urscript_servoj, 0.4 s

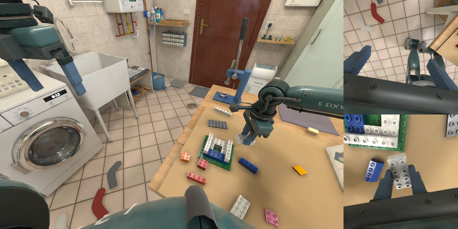R joints 102 47 -112 101 -85 76 -39, 469 -226 85, 0 -1 -100, 100 2 0, 30. L joints -6 121 32 113 128 -98 36, 333 328 336, 0 0 -100, 0 -100 0, 110. Torso joints 372. Base. Camera 112 14 488, 74 12 -66, 16 -99 0
servoj([1.7761, 0.8138, -1.9516, 1.7597, -1.4786, 1.3227, -0.6864]) # right
rq_move(184) # right
servoj([-0.1077, 2.1095, 0.5558, 1.9718, 2.2322, -1.7024, 0.6313]) # left
rq_move(0) # left
set_torso([0.372])
set_base([0.000, 0.000, 0.0000])

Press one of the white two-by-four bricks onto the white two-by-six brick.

servoj([1.7837, 0.6345, -1.9280, 1.7328, -1.4348, 1.3189, -0.2887]) # right
rq_move(255) # right
servoj([-0.1079, 2.1073, 0.5542, 1.9758, 2.2300, -1.6996, 0.6332]) # left
set_torso([0.374])
set_base([0.000, 0.000, -0.0001])
